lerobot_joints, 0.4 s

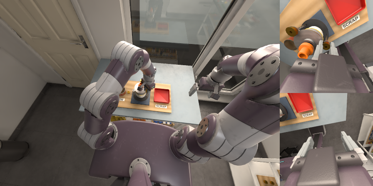R joints 21 1 11 122 0 46 -21, 332 -296 363, 0 0 -100, 0 -100 0, 94. L joints -27 32 25 92 0 30 -17, 423 0 195, 1 0 -100, -70 -71 0, 24. Torso joints 840. Base. Head 7 60. Camera 8 6 878, 49 6 -87, 12 -99 0
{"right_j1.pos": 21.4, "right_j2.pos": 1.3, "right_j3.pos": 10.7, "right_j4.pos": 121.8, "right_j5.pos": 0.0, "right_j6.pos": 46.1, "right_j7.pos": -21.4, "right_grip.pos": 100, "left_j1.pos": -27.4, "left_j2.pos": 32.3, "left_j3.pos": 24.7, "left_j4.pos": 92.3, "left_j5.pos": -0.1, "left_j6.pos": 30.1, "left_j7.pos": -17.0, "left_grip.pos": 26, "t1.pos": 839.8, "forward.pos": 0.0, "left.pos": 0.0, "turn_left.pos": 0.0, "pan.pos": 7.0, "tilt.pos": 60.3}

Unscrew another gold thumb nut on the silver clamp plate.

{"right_j1.pos": 21.4, "right_j2.pos": 1.3, "right_j3.pos": 10.7, "right_j4.pos": 121.9, "right_j5.pos": 0.0, "right_j6.pos": 46.1, "right_j7.pos": -21.4, "right_grip.pos": 100, "left_j1.pos": -27.4, "left_j2.pos": 32.0, "left_j3.pos": 25.0, "left_j4.pos": 92.2, "left_j5.pos": 0.3, "left_j6.pos": 30.1, "left_j7.pos": 38.9, "left_grip.pos": 0, "t1.pos": 839.8, "forward.pos": -0.1, "left.pos": 0.2, "turn_left.pos": 0.0, "pan.pos": 6.9, "tilt.pos": 60.3}
